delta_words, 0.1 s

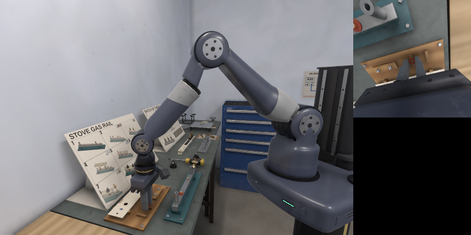R -109 410 540, 0 100 0, -32 0 -95, 18. Base. Camera 438, 0 20 98, 100 2 0

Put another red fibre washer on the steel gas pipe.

R down 1 near 1 tipaway 0 close 3 B500500500
